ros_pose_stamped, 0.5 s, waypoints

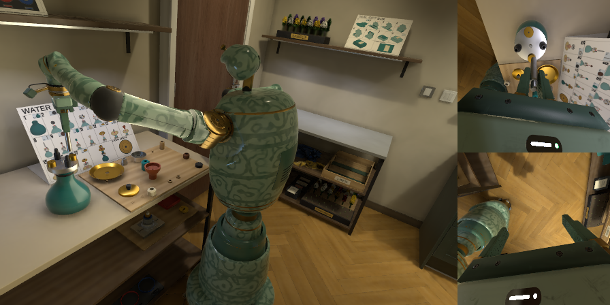R 191 -568 175, 0 0 -100, 0 -100 0, 110. L 529 479 311, 0 0 -100, 94 -33 0, 16. Base. Camera -384 918 716, 44 -78 -44, -83 -54 13
right_pose: {position: {x: 0.1913, y: -0.5683, z: 0.1749}, orientation: {x: -1.000, y: 0.000, z: 0.000, w: 0.000}}
right_gripper: {position: 0.1100}
left_pose: {position: {x: 0.5285, y: 0.4791, z: 0.3115}, orientation: {x: 0.817, y: 0.577, z: -0.001, w: 0.002}}
left_gripper: {position: 0.0155}
base: {forward: 0.0000, left: 0.0000, turn_left: 0.000}

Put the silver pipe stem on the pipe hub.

right_pose: {position: {x: 0.1916, y: -0.5683, z: 0.1748}, orientation: {x: -1.000, y: 0.000, z: 0.000, w: 0.000}}
left_pose: {position: {x: 0.5227, y: 0.5111, z: 0.2976}, orientation: {x: 0.767, y: 0.641, z: 0.001, w: 0.000}}
left_gripper: {position: 0.0002}
base: {forward: 0.0001, left: -0.0002, turn_left: 0.000}
